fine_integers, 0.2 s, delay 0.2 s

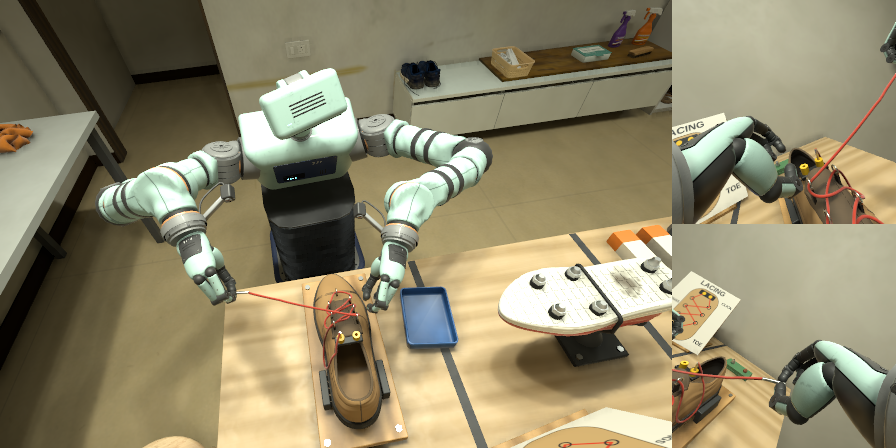R 726 -170 245, 40 35 -85, 90 1 43, 0, tips 14 30 90, 16 43 92, 6 37 57. L 750 32 176, 36 -60 -72, -88 4 -48, 10, tips 14 -23 91, 15 -56 92, 6 -36 62. Base. Camera 1032 -52 705, -67 10 -74, 21 98 -6
72635,-17030,24467,20040,21844,8434,0,1447,3036,9043,1635,4289,9154,574,3659,5706,75037,3183,17596,17783,-21867,11364,1004,1440,-2331,9084,1483,-5555,9181,560,-3636,6187,0,0,0

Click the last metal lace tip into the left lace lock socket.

72607,-18126,24993,20310,21853,8859,0,1457,3241,8950,1615,4038,9027,576,3737,5626,75507,2922,18609,18003,-23220,10288,1023,1440,-2339,9083,1490,-5475,9171,560,-3618,6136,-3,-2,-5
